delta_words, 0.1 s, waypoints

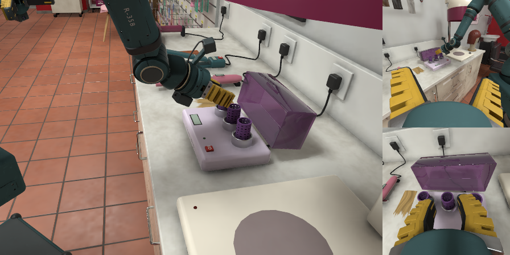R 79 299 617, 78 50 37, 42 0 -91, 40. L -424 162 835, 85 7 -51, -52 18 -84, 87. Camera 1304, 2 54 84, 100 -3 0

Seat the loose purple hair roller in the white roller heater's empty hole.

R left 13 up 20 near 5 tipaway 1 tipright 2 open 39 L right 0 open 1
